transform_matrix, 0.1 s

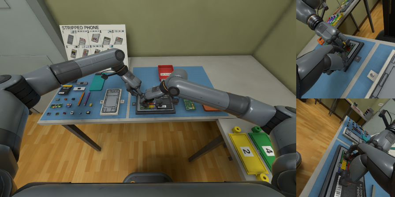R 482 -20 826, 0 2 -100, 15 99 2, 24, tips 17 18 107, 26 74 109, 6 44 75, -13 40 67. L 556 82 840, 2 3 -100, 38 92 3, 0, tips 35 -77 95, 30 -110 121, 6 -40 65, -13 -38 59. Base. Head 0 52. Camera 124 -1 1338, 62 0 -78, -1 -100 0
right matrix: -0.989 0.150 -0.004 0.482 0.150 0.989 0.017 -0.020 0.006 0.016 -1.000 0.826; gripper: 0.024; thumb: 0.017 0.018 0.107; index: 0.026 0.074 0.109; middle: 0.006 0.044 0.075; ring: -0.013 0.040 0.067
left matrix: -0.923 0.384 0.018 0.556 0.384 0.923 0.026 0.082 -0.006 0.031 -0.999 0.840; gripper: 0.000; thumb: 0.035 -0.077 0.095; index: 0.030 -0.110 0.121; middle: 0.006 -0.040 0.065; ring: -0.013 -0.038 0.059
base: 0.000 0.000 0.000
head: -0.005 0.900

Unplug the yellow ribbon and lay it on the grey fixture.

right matrix: -0.989 0.151 -0.005 0.483 0.151 0.988 0.017 -0.021 0.008 0.016 -1.000 0.822
left matrix: -0.923 0.383 0.031 0.557 0.384 0.921 0.057 0.085 -0.007 0.064 -0.998 0.832; thumb: 0.036 -0.077 0.095; index: 0.029 -0.100 0.124; ring: -0.013 -0.038 0.060
head: -0.006 0.897
